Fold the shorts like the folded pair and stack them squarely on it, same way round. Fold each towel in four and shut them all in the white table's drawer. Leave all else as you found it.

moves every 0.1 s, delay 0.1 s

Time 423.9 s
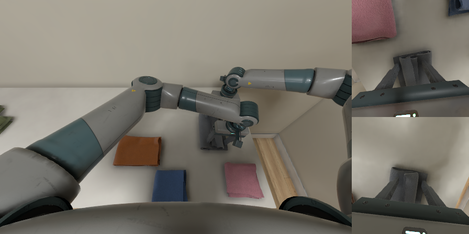C556 R556666357489599494599510495080e629570317 L555666321490599507401490504080e477590328 E500555

R509497498499500491500 L509497498499501491500
R510495498499500491500 L509495498499501491500
R509494499500500491500 L509493498500501491500
R509492499500499491500 L508492499500500491500
R508491498500499491500 L508491498500500492500
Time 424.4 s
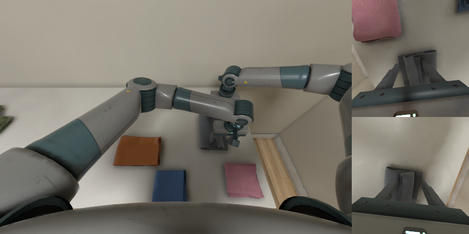C556 R560665357502600493600498495080e626567319 L559665320502600507400502505080e473591329 E500555

R508491498499500492500 L507491499500500492500
R507491498 L507491498
R507492499 L507492499
R507493498500500499500 L508493498
R508494498 L508494498
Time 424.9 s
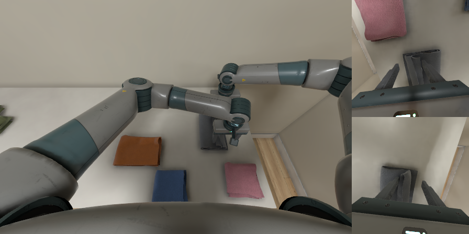C556 R564662357510599492599490496080e626565320 L562662320511599506401510505080e472591329 E500555

R508494498 L508495498
R508494499 L507495499
R508495499 L508496499
R509496499 L509496499
R509497499 L509497498
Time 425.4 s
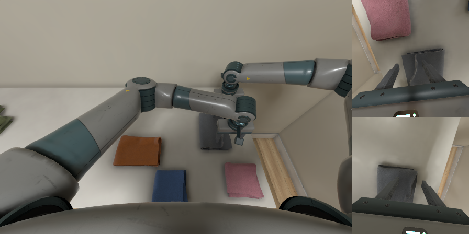C556 R568660357510599492599490496080e628564318 L566660320510599506401510505080e475591329 E500555

R510498499 L509498499
R509499498 L508499499
R509500498 L509500498
R509500498 L509501498
R509501499 L509502498e510498497
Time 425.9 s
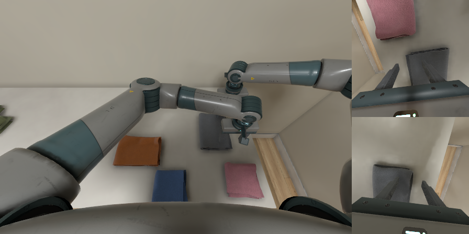C556 R572660356510599492599490496080e631564316 L570660320510599506401510505080e479591327 E500555

R509501499 L509502499
R509501499 L509501499
R509501498 L509501499
R509501498e505498496 L508501498
R509501498 L508501498
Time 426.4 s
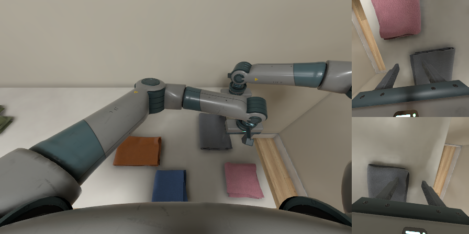C556 R576661356510599492599490496080e633564314 L574661320510599506401510505080e483590326 E500555

R509501499 L509501498
R509501498 L509501499
R509501498 L508501499
L505501499
hold
